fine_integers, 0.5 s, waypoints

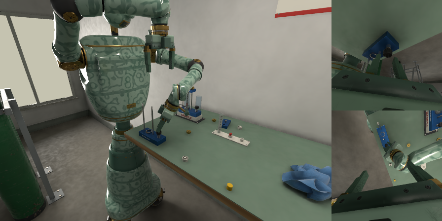R 412 15 384, 0 0 -100, 0 100 0, 110. L 380 22 88, -35 -30 -89, 65 -76 0, 35. Base. Camera 925 -401 467, -70 60 -39, 65 76 -1
41154,1463,38371,6,-31374,1,11000,38033,2178,8756,27230,10109,-6627,3452,0,0,0

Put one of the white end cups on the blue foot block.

41130,1485,38361,6,-31376,5,11000,44006,15389,15944,26923,11141,-6268,3452,-1,9,3
